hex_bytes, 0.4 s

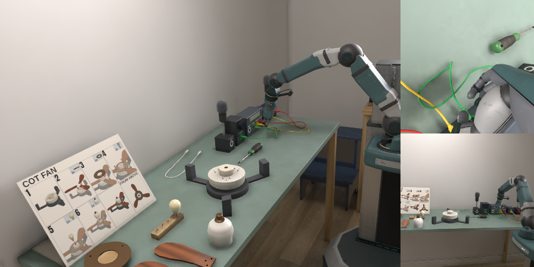R 294 655 1772, 1 71 71, -43 64 -64, 15, tips 17 26 106, 17 68 107, 6 44 75. Base. Camera 746, -4 37 93, 100 10 0

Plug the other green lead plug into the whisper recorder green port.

6FD9349DA7B4943808EC280981E7FD8087D87FB8017FF7F0800800800
